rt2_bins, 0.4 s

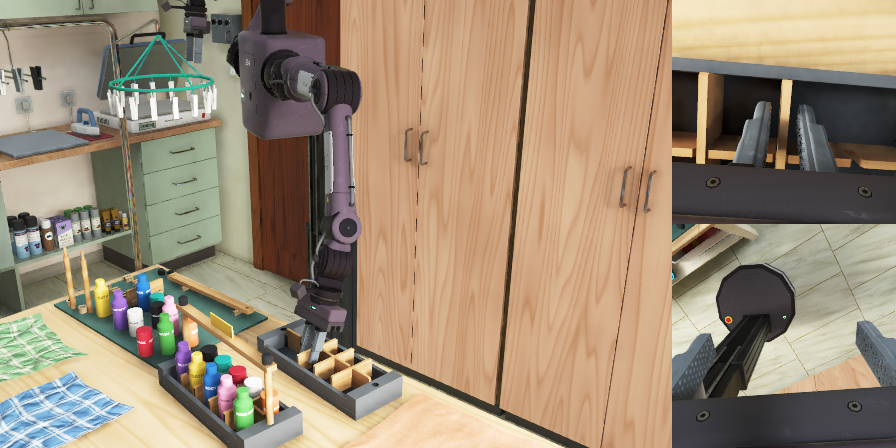R 223 -283 566, 12 6 -99, 2 -100 -6, 110. L 201 672 47, 32 11 -94, 32 -95 0, 20. Base. Camera 636 1920 827, -35 -87 -34, -93 37 0

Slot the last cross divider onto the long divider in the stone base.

0 128 128 128 128 128 128 0 129 126 149 128 128 128 209 128 128 128
